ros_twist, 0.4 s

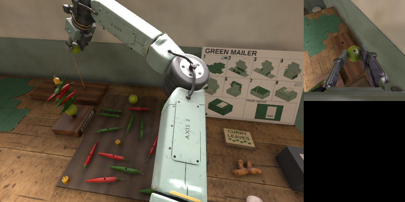R 810 422 1127, 34 62 -71, 87 -50 -1, 38. Base. Camera 240 13 1358, 75 11 -65, 15 -99 0

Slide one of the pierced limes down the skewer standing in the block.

twist: {linear: {x: 0.023, y: 0.091, z: -0.017}, angular: {x: 0.00, y: 0.00, z: 0.01}}
gripper: {position: 0.035}
cmd_vel: {linear: {x: 0.000, y: 0.000}, angular: {z: 0.000}}
